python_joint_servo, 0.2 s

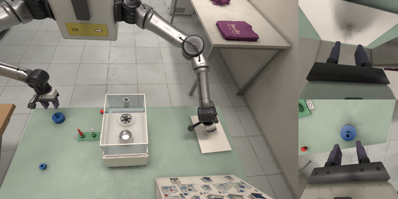R joints 84 47 -118 127 53 -67 -90, 399 -200 128, 20 0 -98, 0 -100 0, 42. L joints 79 57 -118 54 76 -60 105, 527 676 95, -4 47 -88, -100 -6 1, 42. Torso joints 321. Base. Camera 894 244 877, -58 10 -81, 6 99 8
right.servo_j([1.468, 0.827, -2.064, 2.209, 0.930, -1.162, -1.566])
right.gripper.move(0.042)
left.servo_j([1.375, 0.987, -2.066, 0.940, 1.322, -1.039, 1.828])
left.gripper.move(0.042)
torso.move(0.321)
base.move(0.000, 0.000, 0.000)

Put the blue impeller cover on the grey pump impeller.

right.servo_j([1.457, 0.821, -2.066, 2.199, 0.919, -1.156, -1.563])
left.servo_j([1.376, 0.987, -2.066, 0.941, 1.322, -1.040, 1.829])
